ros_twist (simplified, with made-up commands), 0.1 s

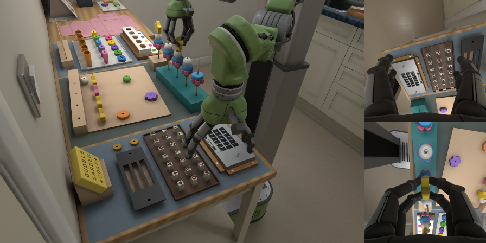R 271 -84 198, 2 5 -100, 99 16 3, 9, tips 18 -12 145, 18 13 145, -18 13 145, -18 -12 146. L 347 424 148, 0 0 -100, 98 -18 0, 126, tips 18 74 147, 18 -74 147, -18 -74 147, -18 74 147. Base. Camera 581 799 576, -27 -72 -64, -94 34 2

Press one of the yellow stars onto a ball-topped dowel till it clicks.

right_twist: {linear: {x: -0.010, y: -0.002, z: -0.035}, angular: {x: 0.00, y: 0.00, z: 0.00}}
right_gripper: {position: 0.000}
right_thumb: {thumb_x: 0.000, thumb_y: 0.000, thumb_z: 0.000}
right_index: {index_x: 0.000, index_y: 0.000, index_z: 0.000}
right_middle: {middle_x: 0.000, middle_y: 0.000, middle_z: 0.000}
right_ring: {ring_x: 0.000, ring_y: 0.000, ring_z: 0.000}
left_twist: {linear: {x: 0.000, y: 0.000, z: 0.000}, angular: {x: 0.00, y: 0.00, z: 0.00}}
left_gripper: {position: 0.126}
left_thumb: {thumb_x: 0.000, thumb_y: 0.000, thumb_z: 0.000}
left_index: {index_x: 0.000, index_y: 0.000, index_z: 0.000}
left_middle: {middle_x: 0.000, middle_y: 0.000, middle_z: 0.000}
left_ring: {ring_x: 0.000, ring_y: 0.000, ring_z: 0.000}
cmd_vel: {linear: {x: 0.000, y: 0.000}, angular: {z: 0.00}}
